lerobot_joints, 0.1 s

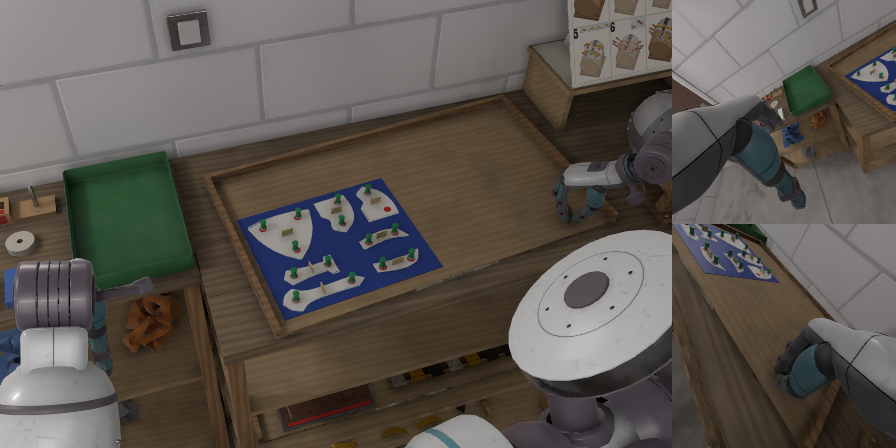R joints 138 94 -101 119 91 -53 -2, 618 -461 39, 4 1 -100, 89 45 4, 3, tips 22 45 153, 34 66 155, 9 71 154. L joints 43 86 34 111 88 -95 19, 561 563 310, 0 0 -100, -100 0 0, 119, tips 21 14 152, 30 -130 154, 6 -130 154. Torso joints 293. Base. Camera -179 544 1221, 61 -32 -72, -45 -89 1
{"right_j1.pos": 138.1, "right_j2.pos": 93.7, "right_j3.pos": -101.0, "right_j4.pos": 119.0, "right_j5.pos": 90.6, "right_j6.pos": -52.7, "right_j7.pos": -1.9, "right_grip.pos": 3, "right_thumb_x.pos": 21.7, "right_thumb_y.pos": 44.7, "right_thumb_z.pos": 153.2, "right_index_x.pos": 33.6, "right_index_y.pos": 66.4, "right_index_z.pos": 154.6, "right_middle_x.pos": 8.9, "right_middle_y.pos": 70.7, "right_middle_z.pos": 154.3, "left_j1.pos": 43.4, "left_j2.pos": 86.2, "left_j3.pos": 33.7, "left_j4.pos": 110.7, "left_j5.pos": 88.5, "left_j6.pos": -95.4, "left_j7.pos": 18.6, "left_grip.pos": 100, "left_thumb_x.pos": 21.4, "left_thumb_y.pos": 13.5, "left_thumb_z.pos": 151.9, "left_index_x.pos": 29.9, "left_index_y.pos": -129.6, "left_index_z.pos": 153.6, "left_middle_x.pos": 5.8, "left_middle_y.pos": -130.1, "left_middle_z.pos": 154.5, "t1.pos": 293.1, "forward.pos": 0.0, "left.pos": 0.0, "turn_left.pos": 0.0}

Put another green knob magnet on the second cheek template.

{"right_j1.pos": 138.4, "right_j2.pos": 93.7, "right_j3.pos": -100.6, "right_j4.pos": 119.0, "right_j5.pos": 91.0, "right_j6.pos": -53.3, "right_j7.pos": -1.8, "right_grip.pos": 0, "right_thumb_x.pos": 21.8, "right_thumb_y.pos": 47.3, "right_thumb_z.pos": 153.4, "right_index_x.pos": 33.3, "right_index_y.pos": 65.4, "right_index_z.pos": 154.2, "right_middle_x.pos": 8.8, "right_middle_y.pos": 69.8, "right_middle_z.pos": 153.8, "left_j1.pos": 43.4, "left_j2.pos": 86.3, "left_j3.pos": 33.7, "left_j4.pos": 110.7, "left_j5.pos": 88.5, "left_j6.pos": -95.3, "left_j7.pos": 18.7, "left_grip.pos": 100, "left_thumb_x.pos": 21.4, "left_thumb_y.pos": 13.5, "left_thumb_z.pos": 151.9, "left_index_x.pos": 29.9, "left_index_y.pos": -129.6, "left_index_z.pos": 153.6, "left_middle_x.pos": 5.7, "left_middle_y.pos": -130.1, "left_middle_z.pos": 154.5, "t1.pos": 293.1, "forward.pos": 0.1, "left.pos": -0.1, "turn_left.pos": 0.0}
